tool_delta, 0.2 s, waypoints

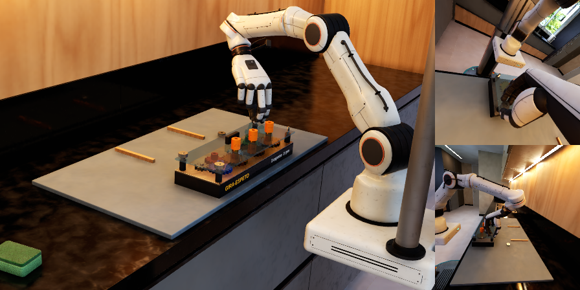R 155 622 1901, 2 100 0, 39 -1 -92, 17, tips 21 47 176, 34 85 178, 9 86 178, -14 61 79, -31 59 72. Base. Camera 736, 2 36 93, 100 -5 0

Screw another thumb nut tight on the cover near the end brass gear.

R500499499500498519501t500499501i500501500m500501500r500499500l501500500
